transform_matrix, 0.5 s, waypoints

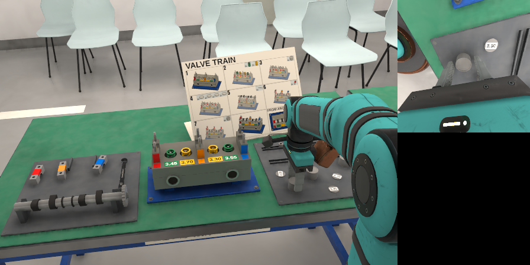R 547 -17 813, 0 0 -100, 99 10 0, 48. Camera -269 224 1500, 85 3 -53, 0 -100 -5
matrix: -0.105 0.994 0.001 0.547 0.994 0.105 0.000 -0.017 0.000 0.001 -1.000 0.813; gripper: 0.048

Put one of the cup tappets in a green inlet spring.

matrix: -0.105 0.994 0.004 0.547 0.994 0.105 0.000 -0.017 0.000 0.004 -1.000 0.812; gripper: 0.000
